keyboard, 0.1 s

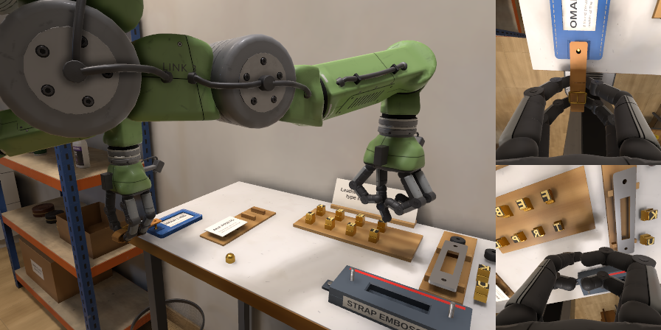R 251 246 540, 0 100 0, 62 0 -78, 0, tips 0 1 147, 18 11 109, -18 11 108, -18 -11 109. L -246 306 608, -3 100 1, 80 3 -60, 9, tips 18 11 145, 18 -13 146, -18 -13 146, -18 13 145. Base. Camera 336, 0 27 96, 100 1 0

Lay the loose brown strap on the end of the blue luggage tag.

L> f4 x9
